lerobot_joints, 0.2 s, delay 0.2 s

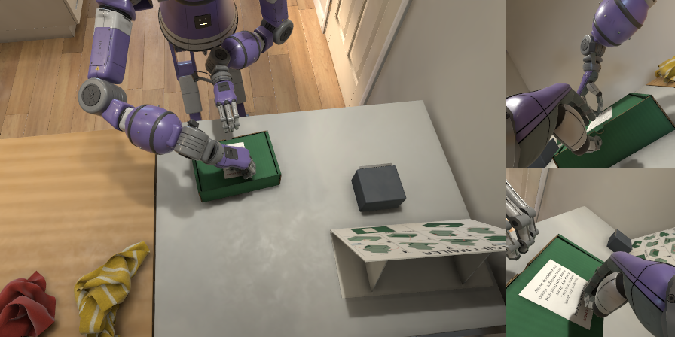R joints 82 28 -65 86 82 -65 -37, 513 -4 87, 1 1 -100, 12 99 1, 1, tips 16 44 120, 20 57 123, 4 62 123, -13 67 121. L joints 11 17 -57 127 106 61 -111, 362 -2 92, 71 -2 -71, -71 1 -71, 28, tips 15 -25 124, 21 -69 125, 4 -68 126, -12 -69 122. Torso joints 446. Base. Camera 991 -73 1030, -44 11 -89, 25 97 -1
{"right_j1.pos": 82.0, "right_j2.pos": 27.8, "right_j3.pos": -64.7, "right_j4.pos": 85.7, "right_j5.pos": 82.5, "right_j6.pos": -64.6, "right_j7.pos": -37.2, "right_grip.pos": 1, "right_thumb_x.pos": 16.3, "right_thumb_y.pos": 43.8, "right_thumb_z.pos": 119.5, "right_index_x.pos": 20.2, "right_index_y.pos": 56.6, "right_index_z.pos": 122.6, "right_middle_x.pos": 3.9, "right_middle_y.pos": 61.9, "right_middle_z.pos": 123.0, "right_ring_x.pos": -12.7, "right_ring_y.pos": 67.3, "right_ring_z.pos": 121.5, "left_j1.pos": 10.5, "left_j2.pos": 17.3, "left_j3.pos": -57.4, "left_j4.pos": 126.7, "left_j5.pos": 105.6, "left_j6.pos": 60.9, "left_j7.pos": -111.5, "left_grip.pos": 29, "left_thumb_x.pos": 15.0, "left_thumb_y.pos": -25.0, "left_thumb_z.pos": 123.9, "left_index_x.pos": 20.9, "left_index_y.pos": -68.5, "left_index_z.pos": 125.1, "left_middle_x.pos": 4.3, "left_middle_y.pos": -68.0, "left_middle_z.pos": 125.9, "left_ring_x.pos": -12.5, "left_ring_y.pos": -68.6, "left_ring_z.pos": 121.5, "t1.pos": 445.6, "forward.pos": 0.0, "left.pos": 0.0, "turn_left.pos": 0.0}

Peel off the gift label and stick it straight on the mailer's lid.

{"right_j1.pos": 81.8, "right_j2.pos": 27.8, "right_j3.pos": -64.8, "right_j4.pos": 85.3, "right_j5.pos": 82.4, "right_j6.pos": -64.7, "right_j7.pos": -37.4, "right_grip.pos": 30, "right_thumb_x.pos": 14.8, "right_thumb_y.pos": 24.7, "right_thumb_z.pos": 124.5, "right_index_x.pos": 21.4, "right_index_y.pos": 68.7, "right_index_z.pos": 125.9, "right_middle_x.pos": 3.9, "right_middle_y.pos": 70.5, "right_middle_z.pos": 125.9, "right_ring_x.pos": -12.7, "right_ring_y.pos": 67.2, "right_ring_z.pos": 121.5, "left_j1.pos": 10.8, "left_j2.pos": 15.4, "left_j3.pos": -55.0, "left_j4.pos": 123.4, "left_j5.pos": 114.6, "left_j6.pos": 62.1, "left_j7.pos": -115.0, "left_grip.pos": 29, "left_thumb_x.pos": 14.7, "left_thumb_y.pos": -24.5, "left_thumb_z.pos": 123.9, "left_index_x.pos": 20.8, "left_index_y.pos": -68.6, "left_index_z.pos": 125.1, "left_middle_x.pos": 4.3, "left_middle_y.pos": -68.0, "left_middle_z.pos": 125.8, "left_ring_x.pos": -12.8, "left_ring_y.pos": -68.0, "left_ring_z.pos": 121.4, "t1.pos": 445.5, "forward.pos": 0.0, "left.pos": -0.1, "turn_left.pos": 0.0}
